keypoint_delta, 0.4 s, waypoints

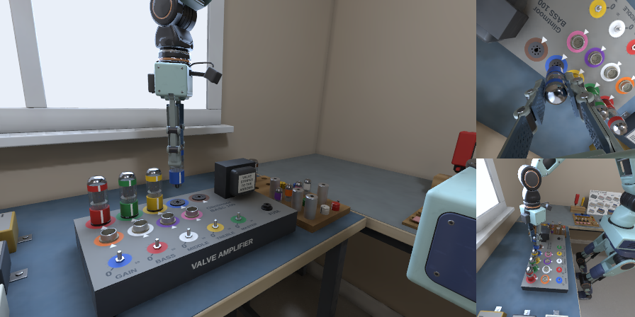R -129 126 521, 0 100 0, 7 0 -100, 30. Base. Camera 297, 1 24 97, 100 -5 0

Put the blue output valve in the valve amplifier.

R500519501501499487498499509 B500500500
